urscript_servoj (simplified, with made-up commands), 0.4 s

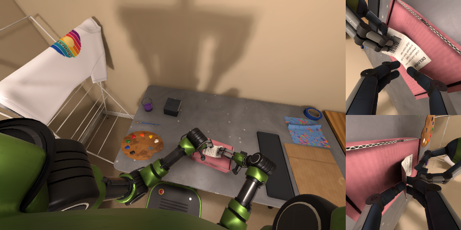R joints 27 -18 120 17 -91 -97, 402 -216 866, 39 74 -55, 2 59 81, 0, tips 0 -4 144, 12 8 147, -12 8 146. L joints -43 1 107 -2 -103 -22, 419 -134 875, 35 -61 -71, -26 66 -70, 13, tips 0 16 146, 12 -15 146, -12 -15 146. Torso joints 642. Base. Camera 101 13 1636, 54 12 -83, 21 -98 0
right: servoj([0.4634, -0.3176, 2.0877, 0.2987, -1.5853, -1.6862])
right: rq_move(255)
right: set_thumb([0.000, -0.004, 0.144])
right: set_index([0.012, 0.008, 0.147])
right: set_middle([-0.012, 0.008, 0.146])
left: servoj([-0.7589, 0.0231, 1.8723, -0.0377, -1.7898, -0.3825])
left: rq_move(228)
left: set_thumb([0.000, 0.016, 0.146])
left: set_index([0.012, -0.015, 0.146])
left: set_middle([-0.012, -0.015, 0.146])
set_torso([0.642])
set_base([0.000, 0.000, 0.0000])

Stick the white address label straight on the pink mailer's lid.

right: servoj([0.4667, -0.3203, 2.0826, 0.2962, -1.5781, -1.6905])
right: set_thumb([0.000, 0.005, 0.140])
right: set_index([0.012, -0.005, 0.140])
right: set_middle([-0.012, -0.007, 0.139])
left: servoj([-0.7754, 0.0210, 1.7927, -0.0369, -1.7075, -0.3636])
left: set_thumb([0.000, 0.015, 0.146])
